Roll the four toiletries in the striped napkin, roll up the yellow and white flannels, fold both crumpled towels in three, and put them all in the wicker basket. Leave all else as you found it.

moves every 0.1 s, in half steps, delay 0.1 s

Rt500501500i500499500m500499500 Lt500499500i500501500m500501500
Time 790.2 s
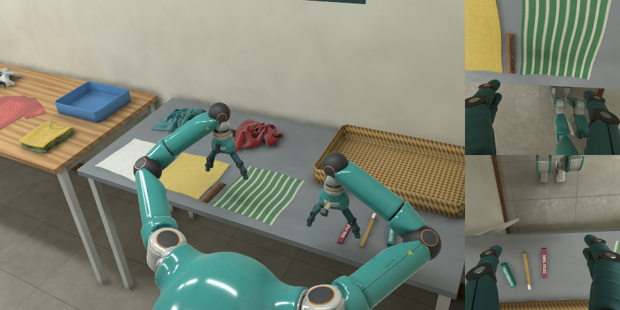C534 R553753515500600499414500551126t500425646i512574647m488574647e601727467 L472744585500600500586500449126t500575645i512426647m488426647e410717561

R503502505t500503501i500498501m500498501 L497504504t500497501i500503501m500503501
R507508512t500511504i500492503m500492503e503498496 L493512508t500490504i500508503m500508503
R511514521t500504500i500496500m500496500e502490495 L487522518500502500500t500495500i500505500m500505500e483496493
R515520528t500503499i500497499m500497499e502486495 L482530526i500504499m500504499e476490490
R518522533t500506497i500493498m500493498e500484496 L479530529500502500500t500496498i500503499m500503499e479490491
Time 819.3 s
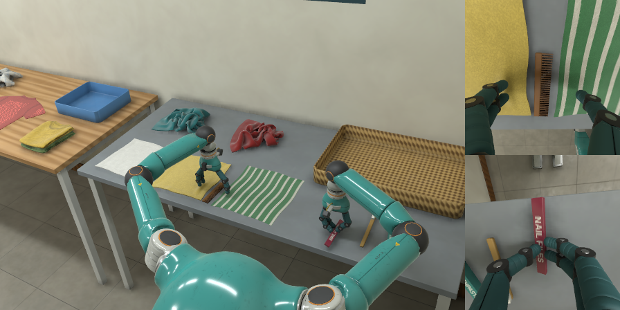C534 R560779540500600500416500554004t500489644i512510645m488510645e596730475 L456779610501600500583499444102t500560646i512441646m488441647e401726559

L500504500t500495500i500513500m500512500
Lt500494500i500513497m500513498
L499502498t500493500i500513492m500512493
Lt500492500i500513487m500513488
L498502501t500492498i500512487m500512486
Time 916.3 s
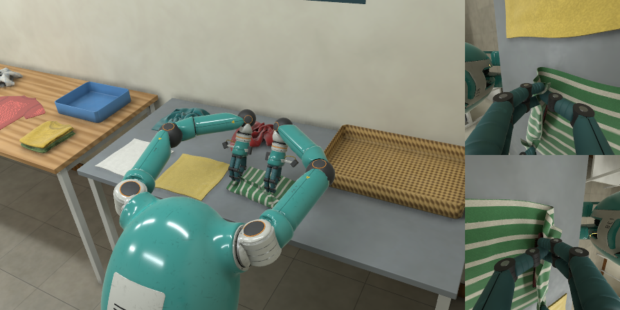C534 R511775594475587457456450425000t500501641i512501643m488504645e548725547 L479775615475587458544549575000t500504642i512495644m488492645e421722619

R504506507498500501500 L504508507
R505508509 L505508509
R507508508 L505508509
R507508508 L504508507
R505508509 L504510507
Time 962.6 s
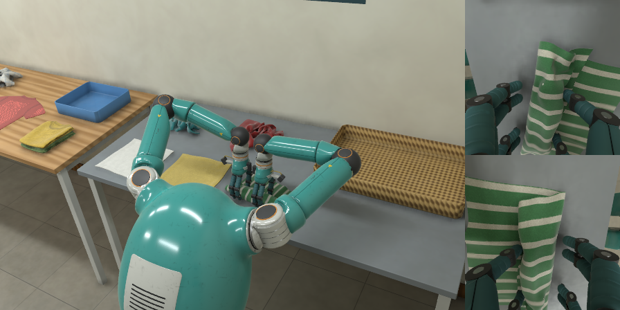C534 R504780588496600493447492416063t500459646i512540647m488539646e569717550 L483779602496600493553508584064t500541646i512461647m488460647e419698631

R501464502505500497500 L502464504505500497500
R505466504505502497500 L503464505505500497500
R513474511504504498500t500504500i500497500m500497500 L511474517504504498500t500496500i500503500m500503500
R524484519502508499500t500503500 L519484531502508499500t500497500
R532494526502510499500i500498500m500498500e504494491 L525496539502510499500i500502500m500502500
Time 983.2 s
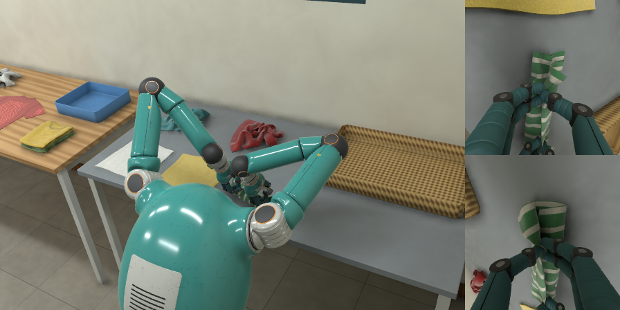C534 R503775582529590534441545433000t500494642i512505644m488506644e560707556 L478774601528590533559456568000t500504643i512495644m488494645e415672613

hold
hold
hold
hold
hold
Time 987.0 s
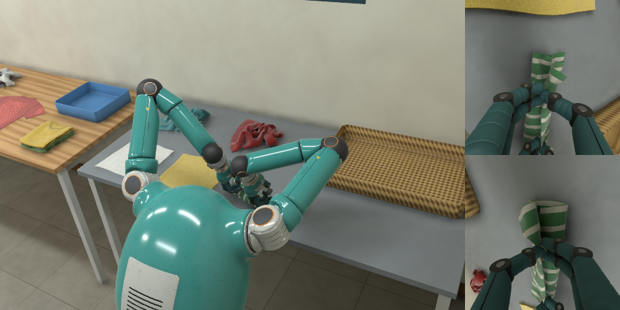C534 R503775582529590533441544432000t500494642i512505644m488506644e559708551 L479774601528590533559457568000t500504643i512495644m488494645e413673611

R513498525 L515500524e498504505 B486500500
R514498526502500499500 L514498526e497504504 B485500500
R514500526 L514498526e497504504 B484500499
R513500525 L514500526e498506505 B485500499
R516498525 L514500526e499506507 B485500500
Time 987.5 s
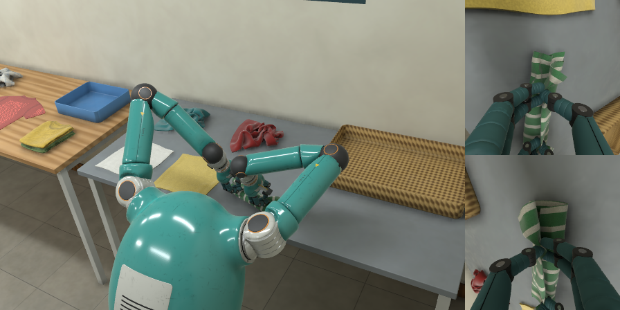C534 R503775581530589534441545433000t500494642i512505644m488506644e557709542 L479774601528590533560457568000t500504643i512495644m488494645e408675606

R516500525 L513500525e499506507 B486500500
R511500521 L511500521e500504504 B487500500
R510500518 L510500519 B489500500
R509500516 L510500518 B491500500
R508502511 L507500512 B493500500
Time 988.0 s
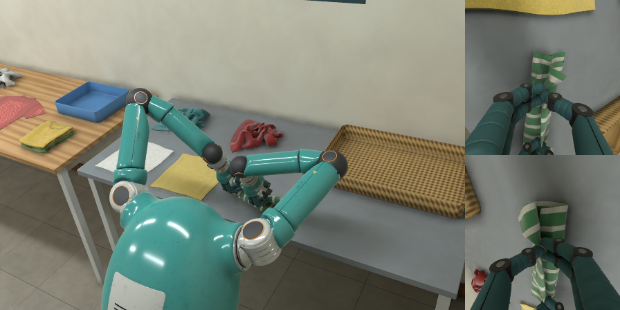C534 R503775581530589534441545433000t500494642i512505644m488506644e555710535 L479774601528590533560457568000t500504643i512495644m488494645e405676601

R505500509 L505500509 B495500500
R503500505
R501500502
hold
hold
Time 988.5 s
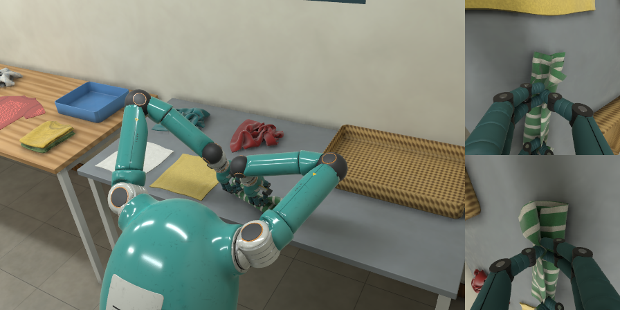C534 R503775581530589534441545433000t500494642i512505644m488506644e555711534 L479774601528590533559457568000t500504643i512495644m488494645e405676601

hold
hold
R499500498 L499500498
R496500497498500501500 L496502497e494510510
R495500496 L494502494498500501500e490516515
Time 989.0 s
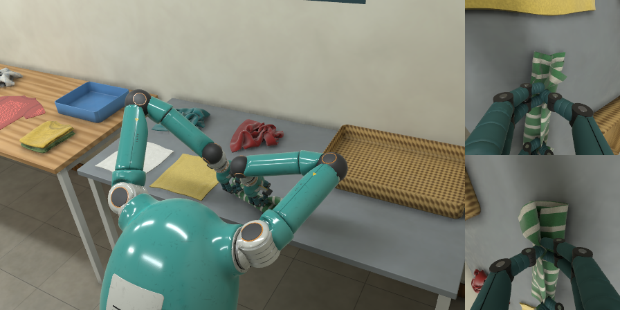C534 R503775581529590533441545433000t500494642i512505644m488506644e555710534 L478774601528590533560456568000t500504643i512495644m488494645e404677601

R493500495497500504500 L491502491e491514512
R493502492 L493500490496500502500e492512511
R493502492496500502500 L493500490e492512511
R493502492496500502500 L493504490498500501500e494512510
R493502495496500502500 L491504491498500501500e494514510
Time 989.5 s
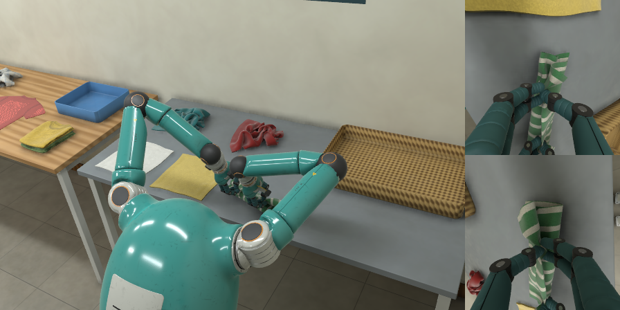C534 R501776579528591531440542432000t500494642i512505644m488506644e555711535 L476775598527591531560459569000t500504643i512495644m488494645e402681604

R493502492 L493504492498500501500e494514510
R493504492497500504500 L493504492499500503500e497514511
R493504492 L493504492497500504500e497514511
R493504492 L493506492e495514512
R491506491498500501500 L493506490498500501500e497514511
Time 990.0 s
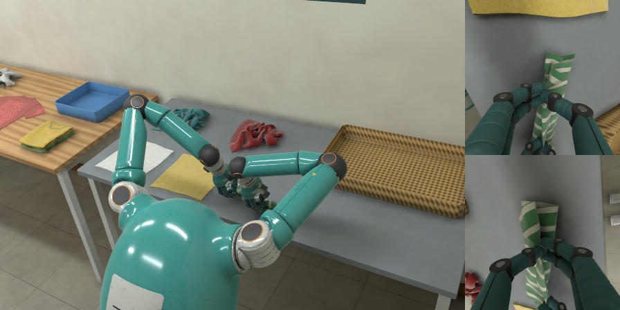C534 R499777577526592530439539431000t500494642i512505644m488506644e554711535 L474776596525592529561461569000t500504643i512495644m488494645e401684607

R493506492 L491506491498500501500e496514509
R494504494498500501500 L494504494498500501500e496514509
R497504495498500501500 L495504496e496514509
hold
hold
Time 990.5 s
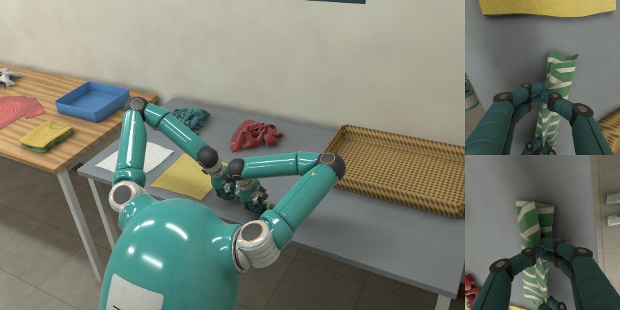C534 R498778576525593528439538430000t500494642i512505644m488506644e554712536 L473777594525593528561462570000t500504643i512495644m488494645e400688609

R500500500
hold
hold
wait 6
R499502498498500501500 L500502500498500501500e500508504
R496504497497500504500 L499504498495500503500e498514508
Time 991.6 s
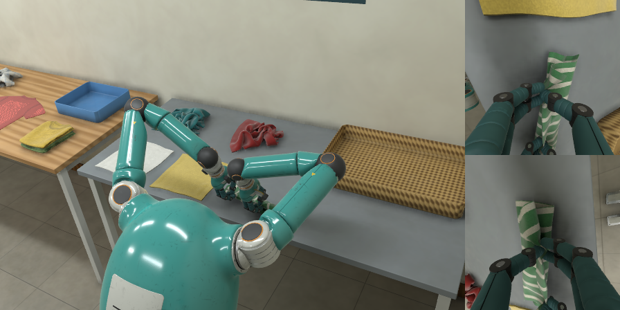C534 R498778576525593528439537430000t500494642i512505644m488506644e554712536 L473777594525593528561463570000t500504643i512495644m488494645e400688610

R495506496494500506500 L498506496494500506500e499518512
R495508496492500507500 L495508496494500506500e501520511
R495510496492500507500 L495510496492500507500
R496510497490500507500 L496510497490500507500
R498508496491500509500 L498510496489500508500
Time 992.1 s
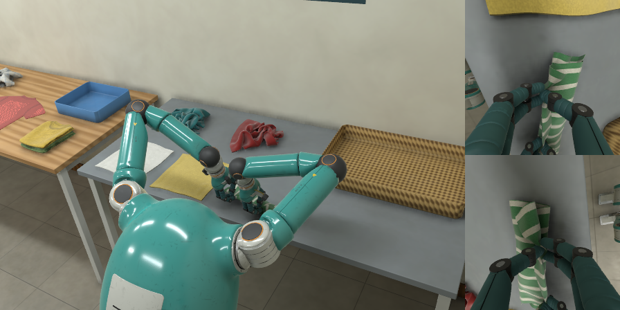C534 R496780574520595523437530428000t500494642i512505644m488506644e555714535 L472779593520595522563470572000t500504643i512495644m488494645e400692612

R499510498491500509500 L498512496491500509500
R499510498490500507500 L499510498492500507500
R500506500494500506500 L500508500494500506500
R499506498 L500504500
R500506500498500501500
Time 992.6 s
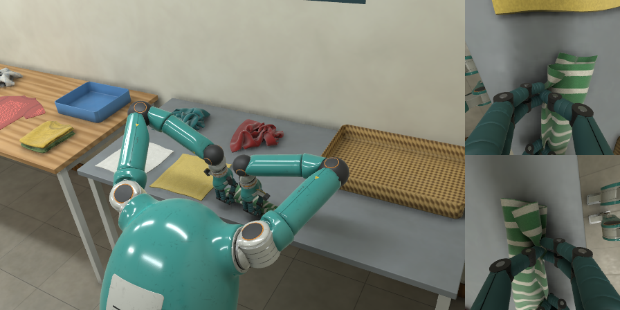C534 R496781574514598516435521427000t500494642i512505644m488506644e556715534 L471781593514598515564479574000t500504643i512495644m488494645e401694613

hold
hold
R502506499498500501500 L500500500498500501500
R501506497496500502500 L500500500496500502500i500514493
R499506498495500503500t500512494i500492497m500490496 L497500499496500505500t500488493i500510495m500511495
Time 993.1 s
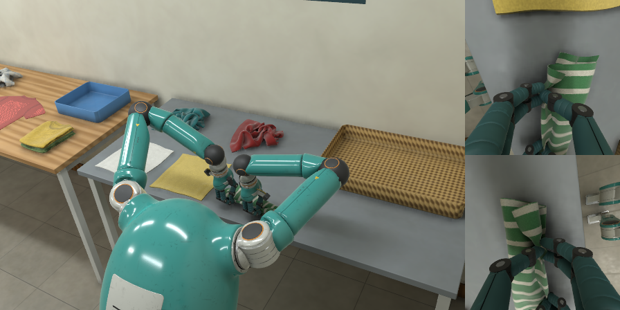C534 R496781574513598515435520426000t500494642i512505644m488506644e557716534 L471781592513598515565480574000t500504643i512495644m488494645e401694613

R498506496492500507500t500501500i500502501m500501500 L497500499494500506500t500501500i500499500m500500499
R500508496492500507500t500492503i500508503m500507502 L499500498494500506500t500509503i500492502m500493502
R501508497492500507500t500489503i500511503m500510502 L499500498494500506500t500511503i500491502m500492502
R498502496494500506500t500487503i500511502m500510502 L496500497492500507500t500513503i500489502m500490502
R496500497494500506500t500489502i500506501m500506501 L496500497492500507500t500506501i500494501m500495501
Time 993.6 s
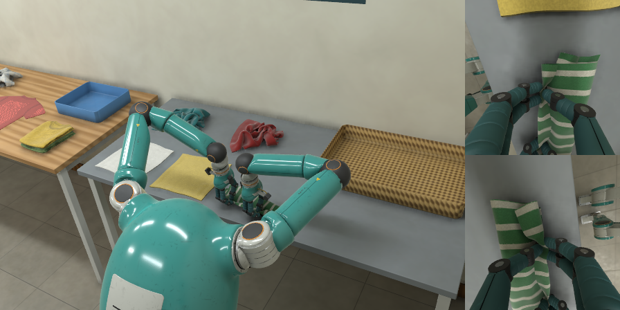C534 R495782573508599509435512425008t500487645i512513646m488513646e558717533 L470781592508599509565488575007t500512645i512489646m488488646e402695613

R496500497492500507500t500489501i500504500m500504500 L496500497494500506500t500505500i500495500m500495500
R498500496494500506500t500491501i500503500m500503500 L498500496494500506500i500497500
R496500493496500505500i500502500 L494500494494500506500
R493502490495500503500i500502500 L493500492t500502500i500498500m500498500
R490502490495500503500t500499500 L491500491496500502500
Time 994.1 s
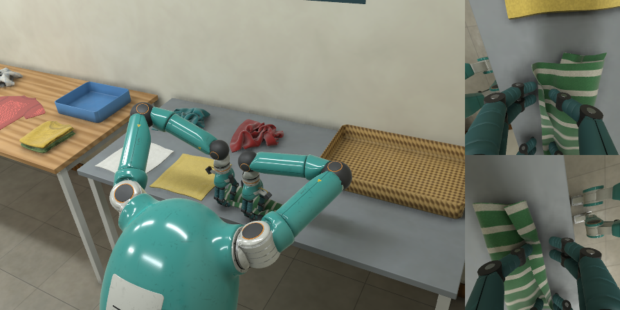C534 R494782571503600504434505425027t500475646i512519647m488519647e558718533 L469781590503600503566496575019t500519646i512482647m488482647e402695614

R490502490t500501500m500501500 L491500491496500502500t500502500m500498500
R492500489497500504500t500504499 L490500490497500504500t500501500i500499500
R492500489i500502500m500502500 L492500489497500504500t500502500i500498500m500498500
R493494492498500501500 L493494492m500498500
R495488496t500499500i500503500m500503500 L495488496t500503500i500496500m500497500
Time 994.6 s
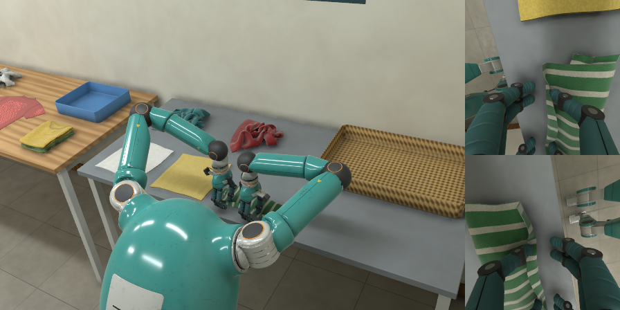C534 R491782568501600501434501425026t500477646i512520647m488520647e558718533 L467781588501600501566499575024t500521646i512480647m488480647e401695614

R501480502502500499500 L500480500i500497500e496486493
R506474506504500498500t500497500i500504500m500504500 L505476504503500496500t500504500i500496500m500496500
R507472508504500498500i500503500 L508474507
R507474508503500496500t500497500i500504500m500504500 L507474508504500498500t500504500i500497500m500496500
R507474508503500496500t500497500 L507472508504500498500i500497500
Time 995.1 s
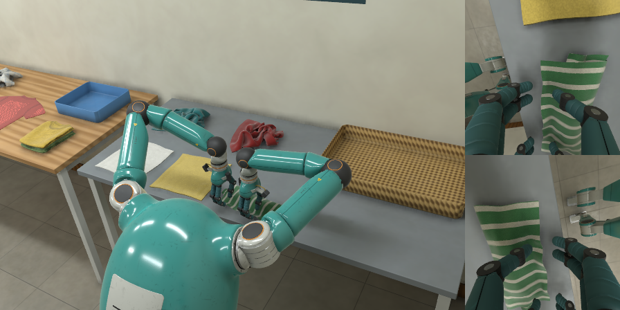C534 R492776569502600503434504425033t500475646i512524647m488524647e558715532 L468775588502600502566497575033t500525646i512476647m488476647e400692612

R507474508503500496500t500497500i500503500m500503500 L507472508504500495500t500503500i500497500m500497500
R507478508504500498500e495480496 L506478506
R505484504504500498500 L502486504502500499500
R504492503 L501492502
hold
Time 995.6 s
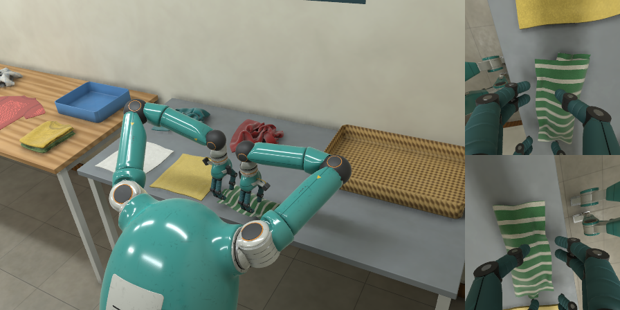C534 R494771571505600506434507425039t500471646i512528647m488528647e557711531 L469770590504600505566493575039t500529646i512473647m488473647e398690611

R500500500
hold
R498500501t500498500i500501500m500501500 Lt500501500i500499500m500499500
R499500507 L497498506500498500500
R500502513498500501500t500496500i500504500m500504500 L492498515500496500500t500502500i500498500m500498500
R500502521496498502500 L487496523498494501500i500498500m500498500
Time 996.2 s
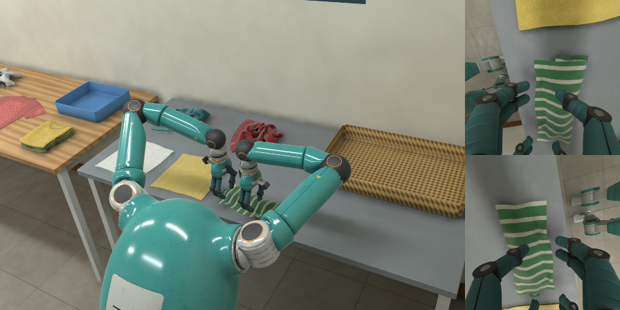C534 R494771572505600505434507425042t500469646i512529647m488529647e557711532 L468769592504600505565493576041t500530646i512472647m488472647e397690611

R498502526t500497500i500504500m500504500 L486494528496492502500t500503500i500497500m500497500
R499502528498498501500t500496500i500504500m500504500 L483494532496492502500i500497500
R500502530498498501500i500504500m500504500 L481494533498492501500t500503500i500497500m500497500
R500502530499498503500t500495500i500505500m500505500 L483494532498492501500t500503500i500497500m500497500
R500502530497498504500 L483494532499492503500t500504500i500497500m500496500e480498497
